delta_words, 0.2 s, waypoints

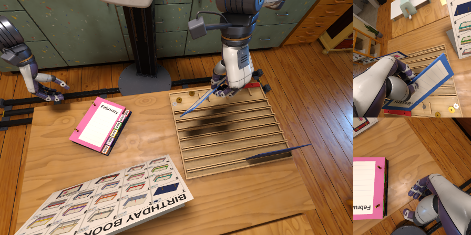R -388 555 330, 60 79 10, -59 53 -61, 31, tips 15 24 124, 21 70 125, 4 70 125, -13 71 121, -27 73 109. L 139 372 257, -16 97 19, -55 -25 80, 0, tips 18 -44 122, 22 -57 124, 4 -54 122, -12 -57 122, -28 -60 109. Base. Camera 656, 7 92 40, 100 -8 0

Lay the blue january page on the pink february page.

R up 1 tipaway 0 close 1t500500500i500500500l500500500 L left 69 down 11 near 7 tipaway 5 ccw 6 tipleft 5t503477488i499512495m500508495r500500500l500500500
